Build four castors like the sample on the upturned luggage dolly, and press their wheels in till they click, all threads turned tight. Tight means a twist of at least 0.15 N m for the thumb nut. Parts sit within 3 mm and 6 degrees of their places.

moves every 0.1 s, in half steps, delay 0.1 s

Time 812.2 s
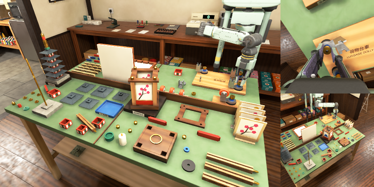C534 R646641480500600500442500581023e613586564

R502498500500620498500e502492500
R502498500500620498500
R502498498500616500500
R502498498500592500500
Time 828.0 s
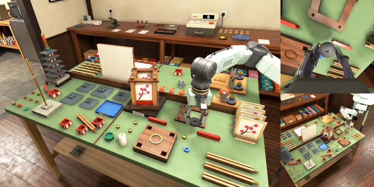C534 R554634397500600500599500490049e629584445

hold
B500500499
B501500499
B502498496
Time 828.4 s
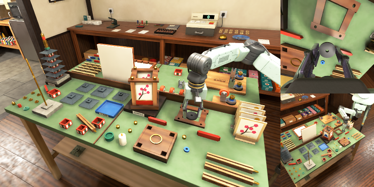C534 R554634404500600500599500487049e629584452

B502497493
B503497492
B504497490
B504497489
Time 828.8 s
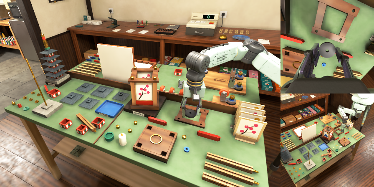C534 R553634409500600500599500485049e630584454

B505496488
B505495487
B506495486
B506494485
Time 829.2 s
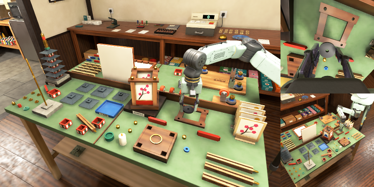C534 R553634417500600500598500481049e631584459

B506494484
B506494483
B507494482
B507494482
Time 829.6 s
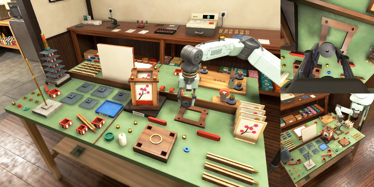C534 R552634428500600500597500477049e632584466

B507494483
B507493482
B507493482
B507493482
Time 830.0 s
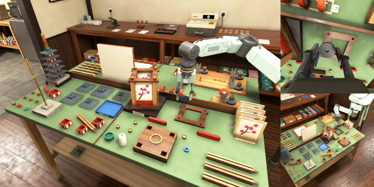C534 R552634440500600500596500472049e635584474

B507494482
B507494482
B507494482
B507494483
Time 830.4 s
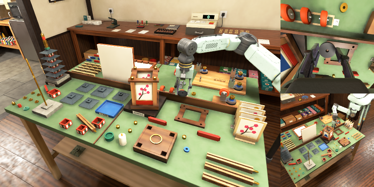C534 R553634452500600500594500467049e637584482

B506494485
B506495485
B505495486
B505496487
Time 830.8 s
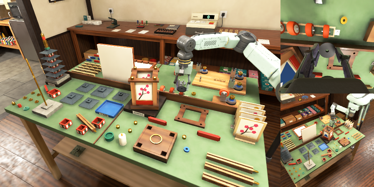C534 R555634462500600500593500462049e640584488

B504496488
B504496490
B504496491
B503497493
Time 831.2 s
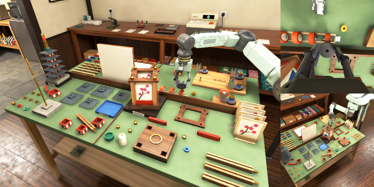C534 R556634469500600500591500459049e642584493

B502498494
B501499496
B501499497
hold
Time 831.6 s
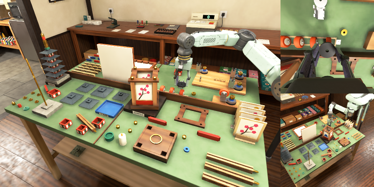C534 R557634473500600500591500458049e643584496

hold
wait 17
R502498502
R512494514
R524490531
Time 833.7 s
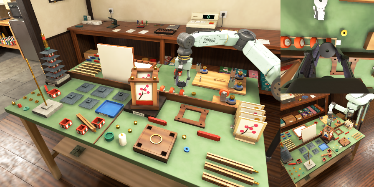C534 R557634474500600500591500458049e643584496

R542490552
R556494568
R562498577e571508510
R564498579e570504505
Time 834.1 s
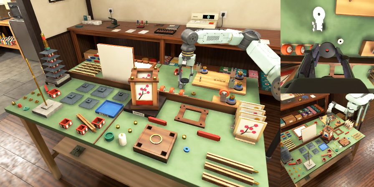C534 R565632483500600500591500458049e653585498

R564498579e566506503
R562498579e561506500
R560498577500498498500e555510499
R556500568e547508498
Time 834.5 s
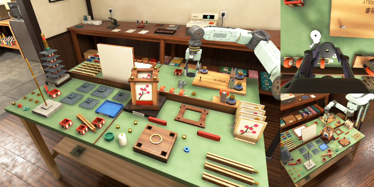C534 R578632500500600500591500458049e667587499

R543506552e534508499
R528512534e524508499
R512510516
hold
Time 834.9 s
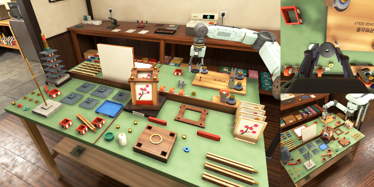C534 R587633511500600500591499459049e675589499

hold
hold
hold
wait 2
R519502490500500502500
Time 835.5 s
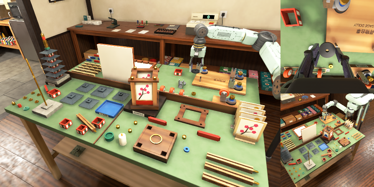C534 R587633512501600500591499459049e675589499

R537508481
R541516477
R535522480
R519526490
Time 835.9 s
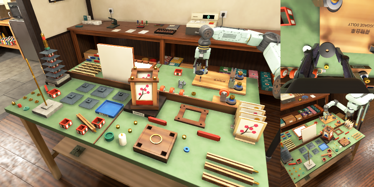C534 R594636508499600500591501459049e682591498

R508524497e508508499
R500524500e502504500
R500524500
R500522500
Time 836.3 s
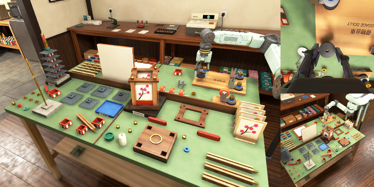C534 R596641507500600500591500459049e685593497

R500520500
R500512500
hold
hold
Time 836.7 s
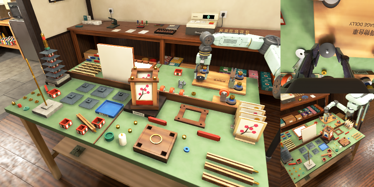C534 R596644507500600500591500459049e685595498

R500512500
R500526500
R500530500
R500524500
R500514500
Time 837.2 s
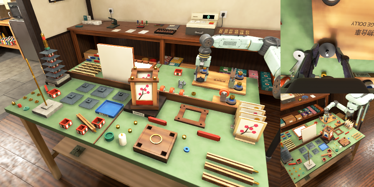C534 R596648507500600500591500459049e685597498

hold
hold
R500500500502500500513
hold
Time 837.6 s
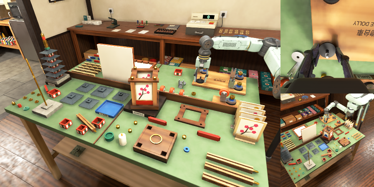C534 R596650507500600500591500459049e685598498

hold
hold
R500496500
R500478500
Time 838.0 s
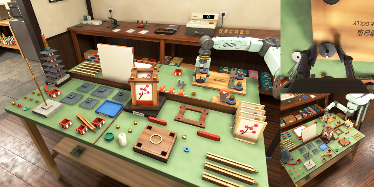C534 R596650507500600500591500459062e686598498

R500454500e497472496
R498428498500494500500e491462495
R495416495500486500500e487460494
R487434488500466500500e480474499
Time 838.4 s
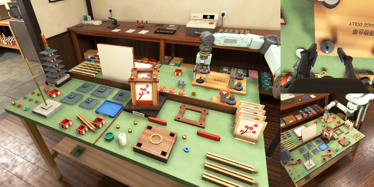C534 R596641507500600501592501460062e685593497

R480464481500444500500e473492504
R473486476500428500500e476482501
R473496478500424498500e478478499
R473498478500420498500e471494504
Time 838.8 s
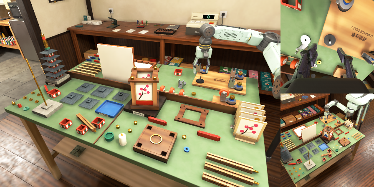C534 R592632504499600501600501494062e681589497

R472500482500420500500e473512508
R471502488498422500500e470520510
R473500490500420500500e473500504
R473500492500420500500e478486499
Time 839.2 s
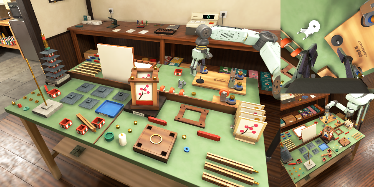C534 R586632500500600500587500549062e675590499

R474500495500420500500e478494501
R476502501500420500500e475510505
R475502505500420502500e473518506
R475502507500420500500e478498501
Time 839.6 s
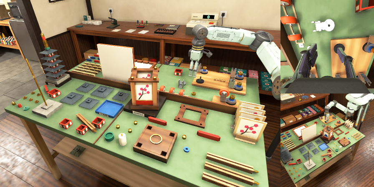C534 R581632499500600500546500589062e669589499

R475502509500420500500e478490499
R476500513500422500500e476498501
R478500515500420500500e475510503
R477502519500420502500e475518505
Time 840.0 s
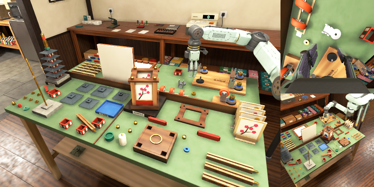C534 R576632500500600500498500600062e664589499

R477502521500420502500e480498499
R476502525502420500500e480484495
R478502529502420500500e478492497
R482510528500430500500e477514503
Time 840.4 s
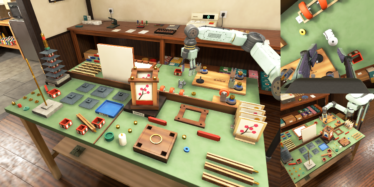C534 R571632505500600499438501578062e659589499

R485520524500442500500e483520504
R490530515502462502500
R495534507502482502500
R499524504500494500500
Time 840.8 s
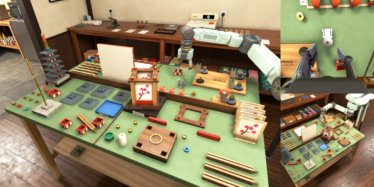C534 R568636510500600499411500546062e656592500

R500510500
hold
hold
hold
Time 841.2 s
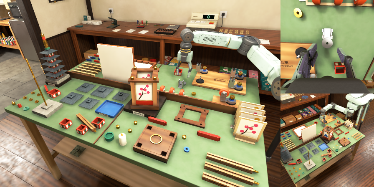C534 R568639510500600499410500544062e656595501

R499522496502502500494
R499544492
R499560494e505526505
R500564498e503526504
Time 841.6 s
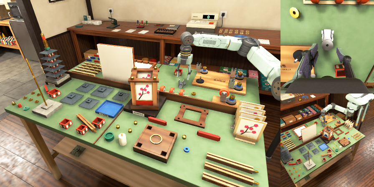C534 R567645509500600500410500544056e656597501

R500552500e506520503
R500536498e504518503
R500516498
R500504500
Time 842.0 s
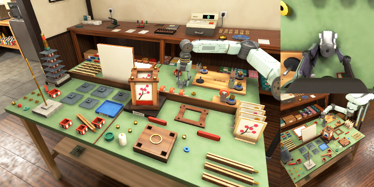C534 R567655509500600500410500544056e657601502

hold
hold
R500500500500500500482
hold
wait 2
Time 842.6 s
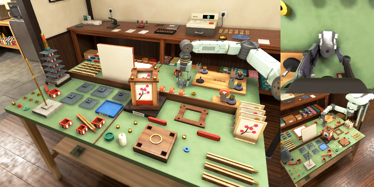C534 R567655509500600500410500545052e657602502

hold
hold
R500500500500500500492
hold
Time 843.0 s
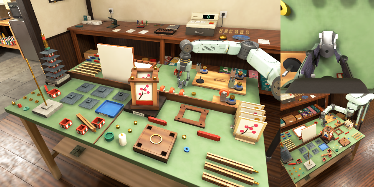C534 R567655509500600500410500545044e657602502

R500488500
R500468500
R500438500
R500412502e491456493
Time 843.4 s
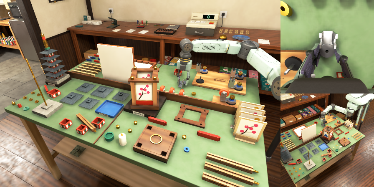C534 R567654509500600500410500545043e657601502

R503408504500508500500e493450491
R512422514500522500500e505456491
R523450523498540500500e515470494
R534478535498558500500e525484497
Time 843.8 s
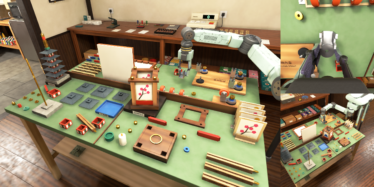C534 R568635510500600500414500551043e657592500

R538494533500570500500e533490498
R541500528500576500500e539490497
R541500513500576500500e539488497
R540500503500578500500e541488495
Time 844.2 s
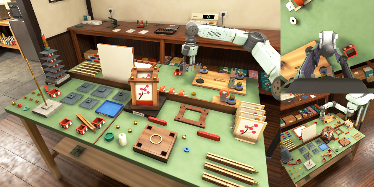C534 R576632517500600500446500584043e663589499

R536500491500576500500e539486493
R535500480500578498500e540484491
R534500470500576498500e540480489
R532502460498574500500e540482489
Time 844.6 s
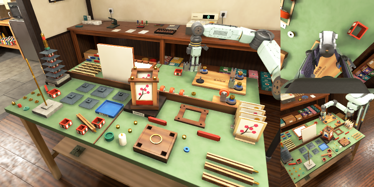C534 R584632516500600501498499600043e671586498

R526504459498562500500e534482488
R519502466498546500500
R511502481500526500500
R505500491500512500500
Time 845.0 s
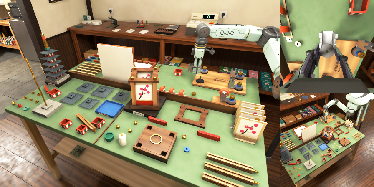C534 R589633508500600500541500591043e678582496

hold
hold
hold
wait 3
R516506502500496500500
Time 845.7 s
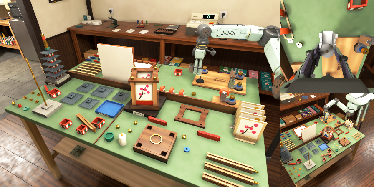C534 R590633507500600500546500589043e679582496

R532512504500494500500
R532522504500494502500
R520528501
R508528499500498500500
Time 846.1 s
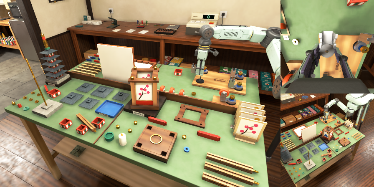C534 R594635507500600500543500590043e684584495

R502522500
R500520500e500504502
R500520500e498504502
R500518500e498504502
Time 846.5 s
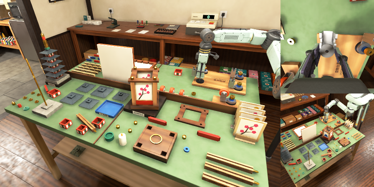C534 R595641507500600500542500591043e685586496

R500518500e500508502
R500510500
hold
hold
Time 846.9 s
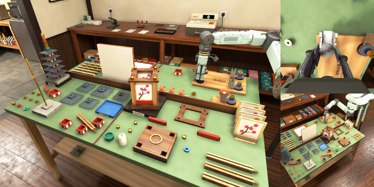C534 R595643507499600500542500591043e685587496

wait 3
R500500500
R500494498
hold
hold
R500504500
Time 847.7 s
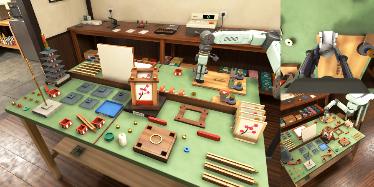C534 R595643507500600500542500591043e685587496

R500510500
hold
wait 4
R500500500
R500494500
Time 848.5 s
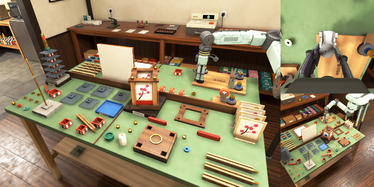C534 R595643507500600501542500591043e685587496

hold
R500498500
R500504500
R500508500
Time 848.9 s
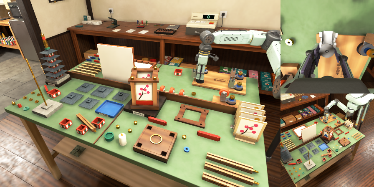C534 R595643507500600500542500591043e685587496

R500508500
hold
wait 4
R502500500
R502494500
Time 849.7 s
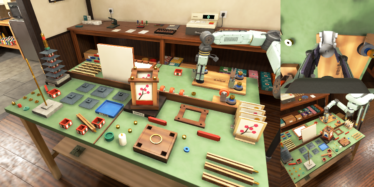C534 R595643507500600500542500591043e685588496

hold
R500498500
R500504500
R500508500
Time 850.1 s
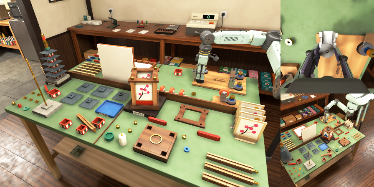C534 R596643507500600500542500591043e685588496

R500506500
hold
hold
R500510500e498498500
R500518500
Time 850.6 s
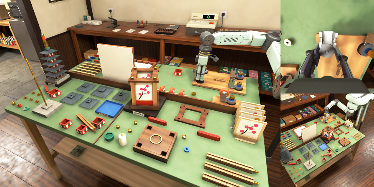C534 R596644507500600500542500591043e686588496

R500520500
R500516500
hold
hold
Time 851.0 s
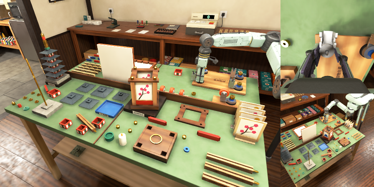C534 R596648507500600500542500591043e686589496

hold
R500500500500500500518
hold
hold
